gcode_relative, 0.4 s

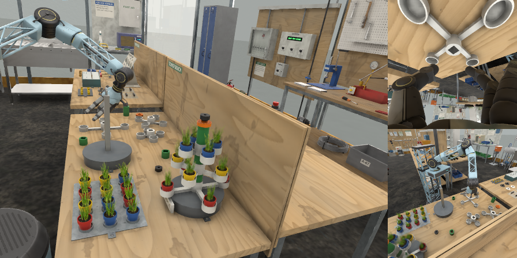R 703 -3 879, -18 47 -86, -93 -36 0, 63, tips 0 -45 176, 30 123 158, 0 41 178, -30 123 158. Camera -15 -1368 1408, 69 62 -37, 69 -72 10

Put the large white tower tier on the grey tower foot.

G91 G1 X0.2 Y-0.1 Z-22.1 A0.0 B0.0 C0.0 S62.7
